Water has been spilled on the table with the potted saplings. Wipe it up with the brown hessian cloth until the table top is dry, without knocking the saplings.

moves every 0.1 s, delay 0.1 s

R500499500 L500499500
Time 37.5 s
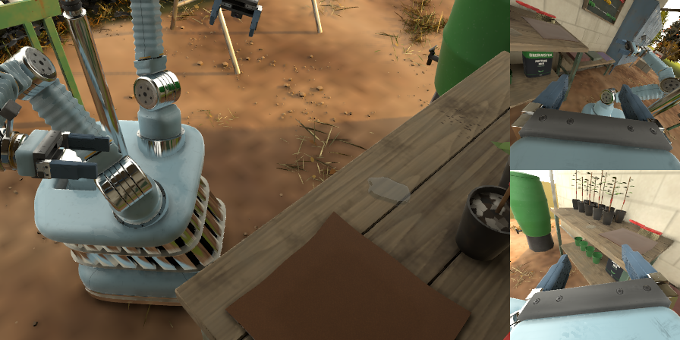C547 R433645390599515504509470405094e369652465 L487645507481518403404475514094e419640575

Re489507498
Re473518493
Re465525488
Re465528484
Re467529481
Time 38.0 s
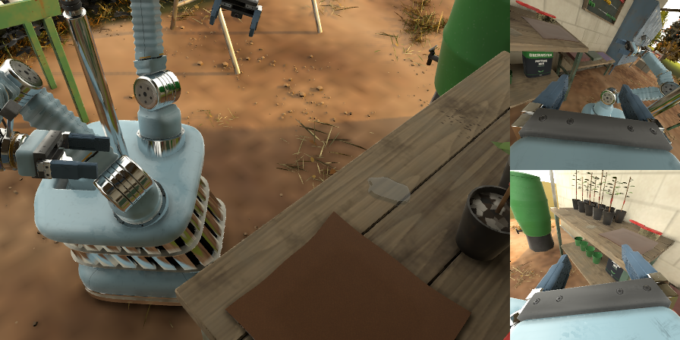C547 R433645390599515505509470405094e359658462 L487646507481518403404475514094e419640575

Re470529479
Re473528477
Re476528475
Re479527473
R502499498e485521476
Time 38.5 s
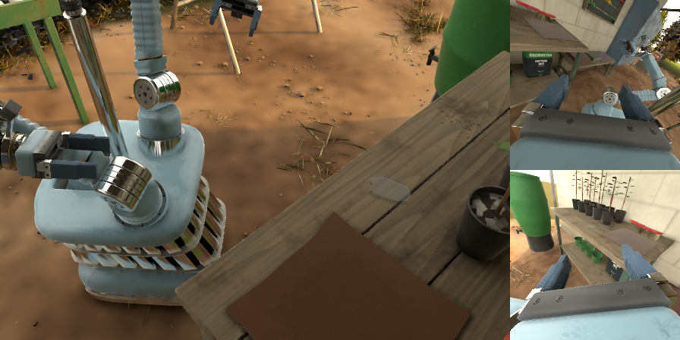C547 R433645390599515504509470405094e343674450 L487646507481518403404475514094e419640575

R509501495501501502500e496504484
R519503490503502505500e507487490
R533504484504503507500
R542506478505504509500
R546507475506504510500
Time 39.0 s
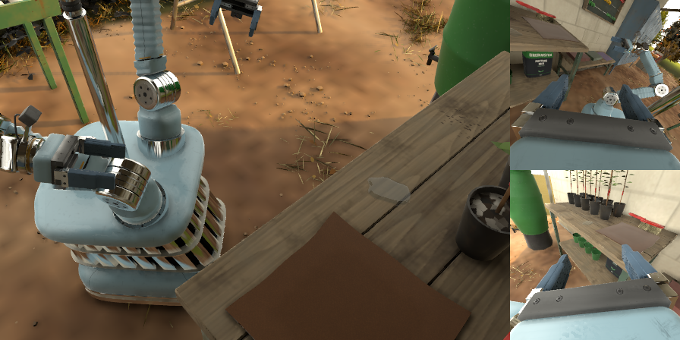C547 R444647384597523502508475403094e343673441 L487646507481518403404475514094e419640575

R547507475507504510500
R548507475507505510500
R546507476506505509500e538467478
R546507476506505509500e541470477
R546507476506504510500e546471477
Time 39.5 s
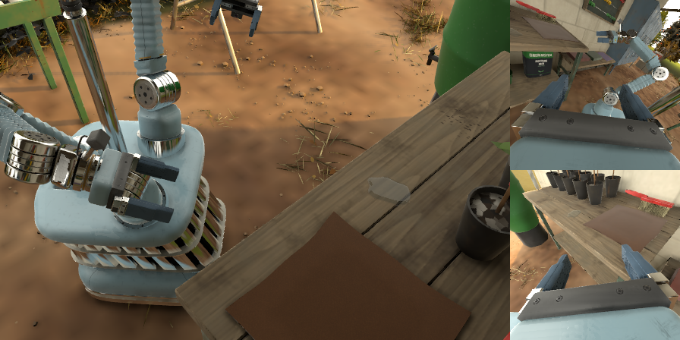C547 R469651371591541499504489401094e362652429 L487646507481518403404475514094e419640575

R547507475506504510500e551474477
R547506475506506509500e552479478
R546506475505507508500
R546506474504509506500
R547505473502513503500
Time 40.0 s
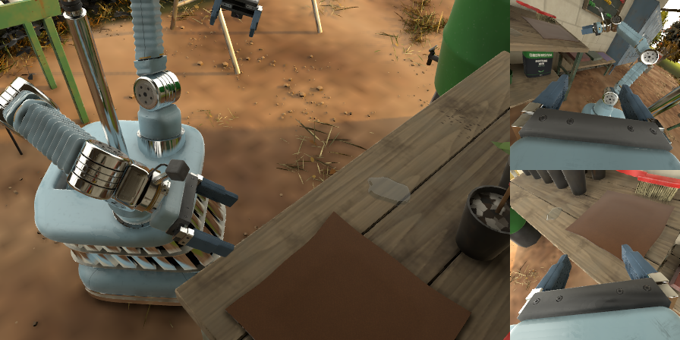C547 R495656357582557496495499400094e389639417 L487646507481518403404475514094e419640575

R547504473501515501500
R545503473500516501500
R546504472500516501500
R546506473500516500500
R540506476500514500500
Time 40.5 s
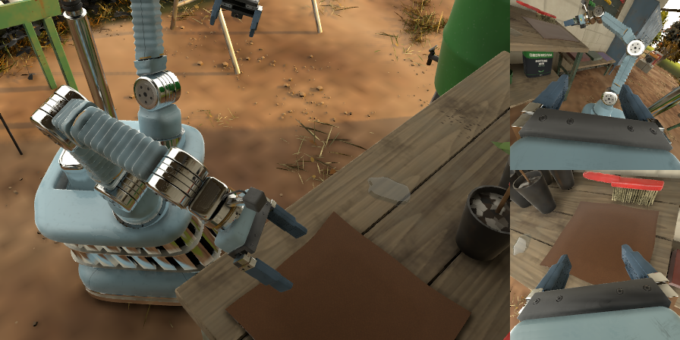C547 R521659343576560475468501405094e413637408 L487646507481518403404475514094e419640575

R527504483499510500500
R517503489499507500500
R512503491500506500500
R513504491500505500500e518503500
R513504492500505500500e522501505
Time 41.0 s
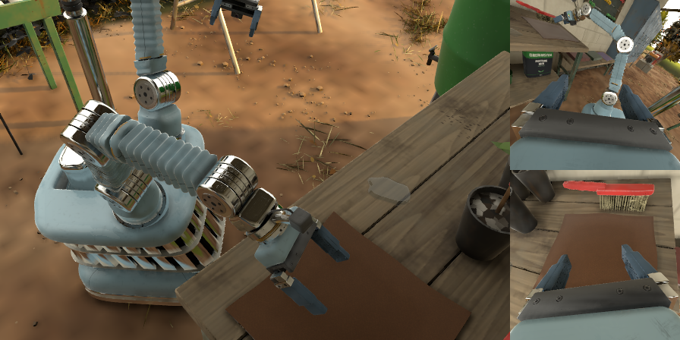C547 R534663334570561463453501412094e428641402 L487646507481518403404475514094e419640575

R516503493500505500500e526502508
R522511487500509500500e540506512
R528518482500512501500e554512515
R527518485499510501500e549515513
R520516488499507500500e536515508
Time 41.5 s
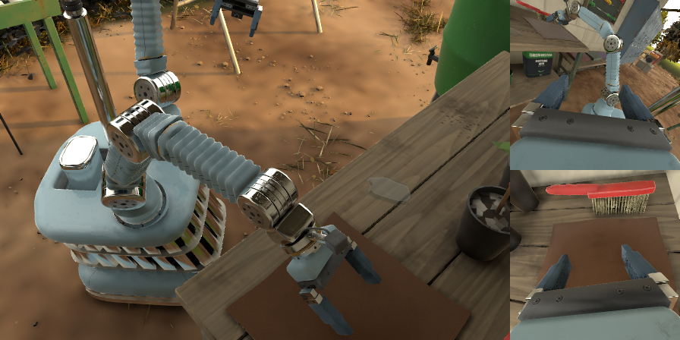C547 R547670328563562454441501419094e447644406 L488646507481518403404475514094e419640575

R511512492e522511503
R506508495e512506501
hold
hold
hold
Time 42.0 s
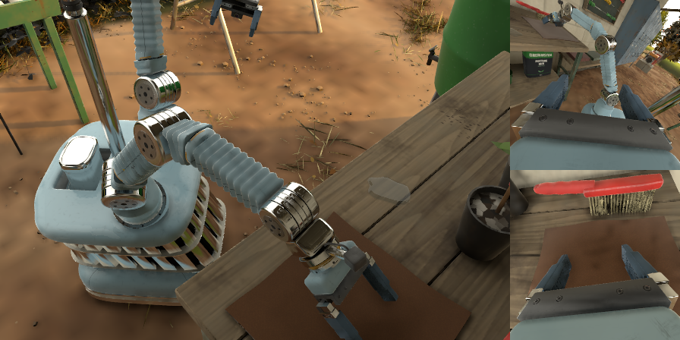C547 R552675325561562451438500422094e458649408 L487646507481518403404475514094e419640575

hold
hold
hold
R498497501
hold
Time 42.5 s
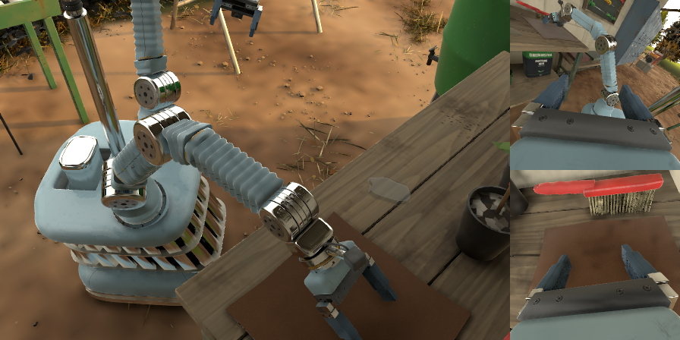C547 R552675325561562451438500422094e458649408 L487646507481518403404475514094e419640575

R499497500
hold
hold
R499501501
R499508501
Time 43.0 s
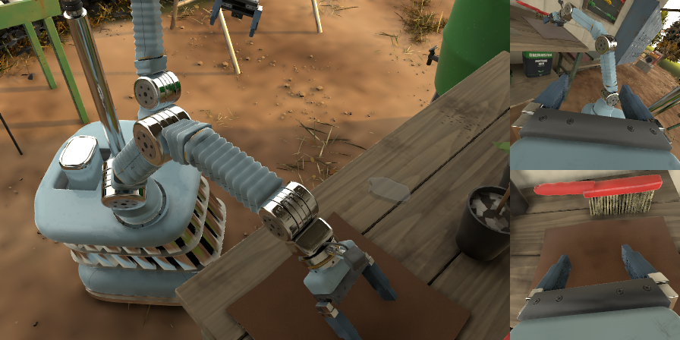C547 R551675325561562451438500422094e458649408 L487646507481518404404475514094e419640575

R499512500
R499510500
R499507501
R499504501
R500504501
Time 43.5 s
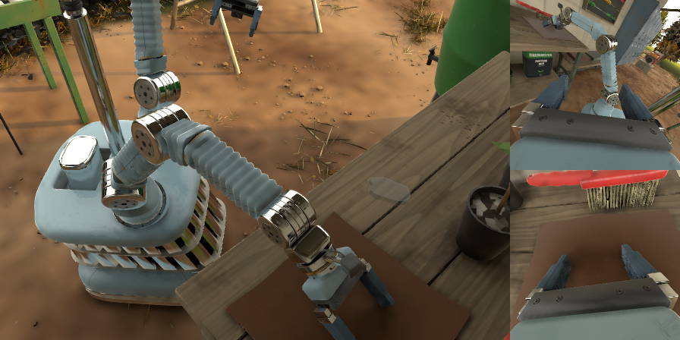C547 R551680325562561451438500422094e457648409 L487645507481518403404475514094e419640575

hold
R499504501501500501494
R499503501
R499503501502500501490
R498504501
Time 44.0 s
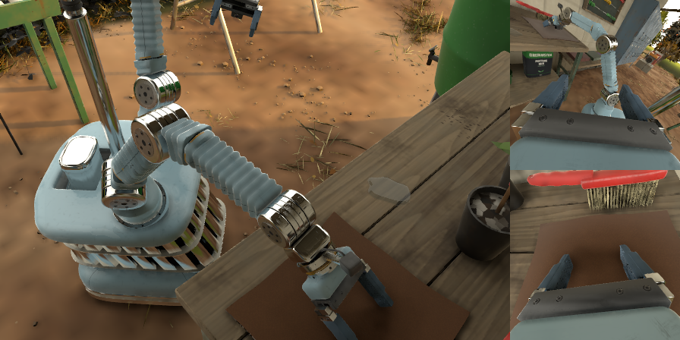C547 R551680325562561450438500422083e457648409 L487646507481518403404475514094e419640575

R498503501501500501494
R498503501
R498503502501500500490
R498503502501500500490
R498503502501500501490
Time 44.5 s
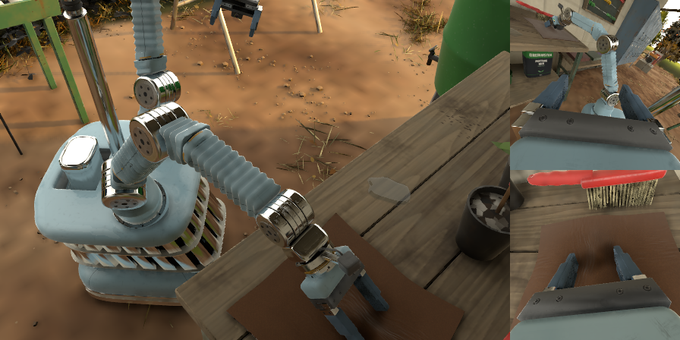C547 R551680325562561450438500422067e456647409 L487646507481518403404475514094e419640575

hold
R498503501502500501490
R498503501502500501490
R498503502501500501490
R498503502501500500490
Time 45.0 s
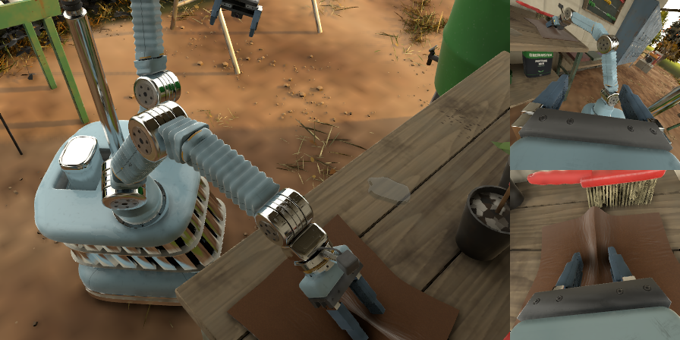C547 R550680326562561450437499422042e456647410 L487646507481518403404475514094e419640575

R499503502502500500490
R499503502502500501490
R499503502501500501490
R499503502501500501490
R499503502501500501490
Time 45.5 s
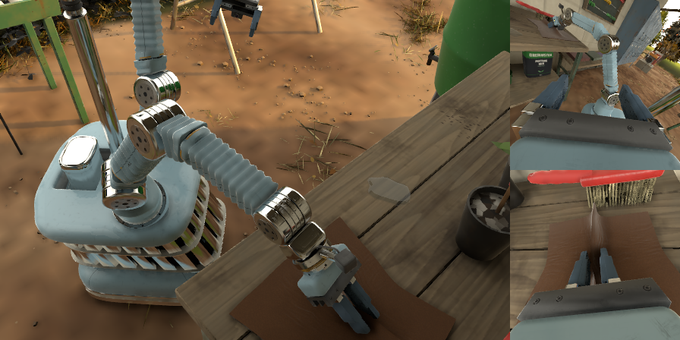C547 R549680326562561450437499422020e455646410 L487646507481518403404475514094e419640575

R498503502501500500490
R499503502501500500493
R499503501502500501494
hold
hold
